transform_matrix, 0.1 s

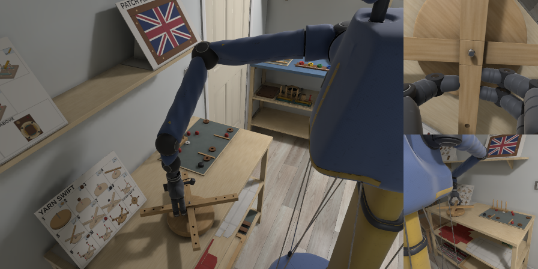R 671 170 79, -5 -1 -100, -42 91 1, 24, tips 0 -25 158, 15 21 159, -15 21 159. Base. Camera 282 993 1112, 25 -78 -58, -96 -28 -4
matrix: -0.908 -0.416 -0.046 0.671 -0.416 0.909 -0.009 0.170 0.046 0.010 -0.999 0.079; gripper: 0.024; thumb: 0.000 -0.025 0.158; index: 0.015 0.021 0.159; middle: -0.015 0.021 0.159
base: 0.000 0.000 0.000

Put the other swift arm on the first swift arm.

matrix: -0.909 -0.415 -0.048 0.671 -0.415 0.910 -0.010 0.170 0.048 0.011 -0.999 0.075; gripper: 0.009; thumb: 0.000 -0.009 0.150; index: 0.015 0.009 0.153; middle: -0.015 0.009 0.154
